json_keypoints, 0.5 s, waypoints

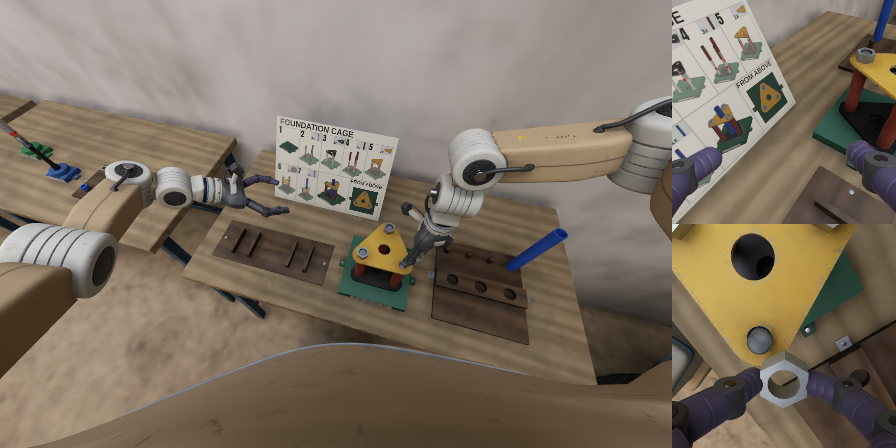R 336 -234 206, 0 0 -100, 56 -83 0, 23, tips 0 -20 144, 0 20 144. L 522 108 253, 25 -83 -50, -96 -28 0, 83, tips 0 50 146, 0 -50 146. Base. Head -5 57. Camera 86 -6 774, 54 -5 -84, -9 -100 0
{"right": {"points": [336.6, -234.4, 325.8, 324.4, -216.4, 205.8, 348.4, -252.2, 205.8], "thumb": [0.0, -20.2, 144.2], "index": [0.0, 19.5, 144.3]}, "left": {"points": [492.9, 208.0, 313.2, 473.0, 93.8, 253.1, 571.7, 123.1, 253.0], "thumb": [0.0, 50.0, 146.0], "index": [0.0, -49.5, 146.2]}, "base": [0.0, 0.0, 0.000], "head": [-0.088, 0.996]}

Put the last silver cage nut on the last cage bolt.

{"right": {"points": [334.5, -209.7, 313.5, 322.4, -200.7, 193.5, 345.7, -217.2, 193.4], "thumb": [0.0, 5.9, 132.2], "index": [0.0, -16.9, 125.0]}, "left": {"points": [493.0, 208.7, 313.0, 473.1, 94.4, 253.1, 571.7, 123.7, 252.9], "thumb": [0.0, 50.1, 146.0], "index": [0.0, -49.7, 146.2]}, "base": [0.0, 0.1, 0.000], "head": [-0.089, 0.994]}
